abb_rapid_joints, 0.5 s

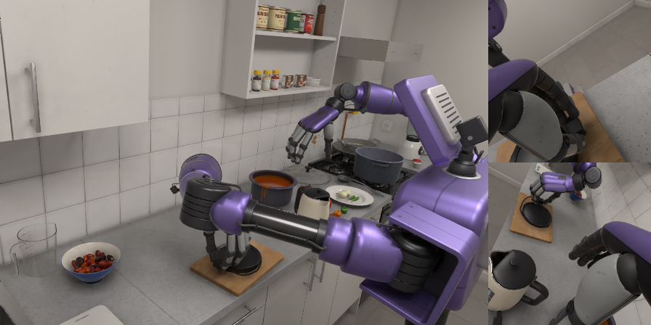R joints 126 54 -106 100 127 -64 -29, 697 -290 330, 0 0 -100, 33 95 0, 166, tips 26 -14 217, 37 177 219, 7 178 220, -22 179 213, -48 176 183. L joints 100 33 -106 82 126 -109 -128, 651 339 70, -6 9 -99, 100 3 -6, 35, tips 26 -50 218, 37 -112 220, 7 -110 218, -22 -106 213, -48 -108 192. Torso joints 468. Camera -146 1219 875, 60 -72 -34, -74 -66 10
T_ROB_R: MoveAbsJ [126.0,54.1,-106.5,100.4,127.5,-63.9,-29.1], vmax, fine, tool0;
T_ROB_R: g_MoveTo 165.6;
T_ROB_R: Set_thumb [26.0,-14.2,217.5];
T_ROB_R: Set_index [37.2,177.5,219.0];
T_ROB_R: Set_middle [6.9,177.8,219.6];
T_ROB_R: Set_ring [-22.0,178.8,213.1];
T_ROB_R: Set_little [-48.4,175.9,182.7];
T_ROB_L: MoveAbsJ [100.5,33.1,-106.3,81.6,125.7,-109.0,-127.7], vmax, fine, tool0;
T_ROB_L: g_MoveTo 34.7;
T_ROB_L: Set_thumb [26.3,-49.9,217.6];
T_ROB_L: Set_index [37.2,-111.8,220.1];
T_ROB_L: Set_middle [7.1,-109.8,218.0];
T_ROB_L: Set_ring [-22.0,-105.9,212.6];
T_ROB_L: Set_little [-48.4,-108.5,191.5];
Set_torso [468.4];

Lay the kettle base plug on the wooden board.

T_ROB_R: MoveAbsJ [125.9,54.1,-106.6,100.5,127.4,-63.8,-29.2], vmax, fine, tool0;
T_ROB_R: g_MoveTo 165.4;
T_ROB_R: Set_thumb [25.8,-13.8,217.4];
T_ROB_R: Set_index [37.2,177.7,219.0];
T_ROB_R: Set_middle [7.0,178.0,219.6];
T_ROB_R: Set_ring [-21.9,179.2,213.2];
T_ROB_R: Set_little [-48.6,177.5,182.4];
T_ROB_L: MoveAbsJ [102.2,32.5,-109.5,81.6,127.0,-107.3,-128.9], vmax, fine, tool0;
T_ROB_L: g_MoveTo 19.8;
T_ROB_L: Set_thumb [26.4,-65.9,213.6];
T_ROB_L: Set_index [36.7,-100.0,217.0];
T_ROB_L: Set_middle [7.7,-104.4,216.2];
T_ROB_L: Set_ring [-22.0,-106.7,212.7];
Set_torso [470.4];
